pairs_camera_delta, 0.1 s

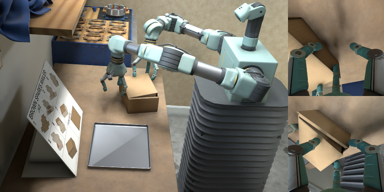R 4 -104 1799, -17 97 19, 93 9 35, 82, tips 0 -54 146, 39 22 146, -41 27 147. L -137 -37 1709, -10 80 59, -97 5 -24, 81, tips 0 49 146, 42 -25 146, -42 -24 146. Base. Camera 1787, 8 -85 -52

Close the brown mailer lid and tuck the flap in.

R: position x=+0 y=+1 z=+10 rotation rx=-3.4 ry=-5.0 rz=-15.5 grip=+1 thumb thumb_x=+0 thumb_y=+1 thumb_z=+0 index index_x=+1 index_y=+1 index_z=+0 middle middle_x=-1 middle_y=+0 middle_z=+0 | L: position x=+0 y=+0 z=+1 rotation rx=+0.0 ry=-0.1 rz=-0.1 grip=+1 thumb thumb_x=+0 thumb_y=+0 thumb_z=+0 index index_x=+1 index_y=-2 index_z=+0 middle middle_x=+0 middle_y=-1 middle_z=+0 | base forward=+0 left=+0 turn_left=+0.0
